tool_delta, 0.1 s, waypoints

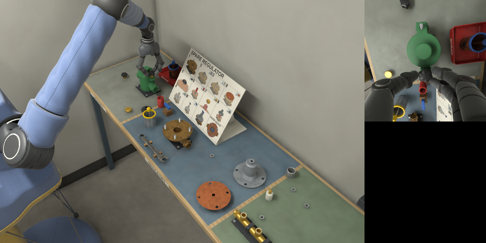R -188 1079 1543, 0 100 0, 89 0 45, 28, tips 0 -27 177, 15 23 178, -15 23 178. Base. Camera 1233, -2 68 73, 100 2 0

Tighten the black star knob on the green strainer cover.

R502501502500500563494t500500500i500495500m500494500 B500500500
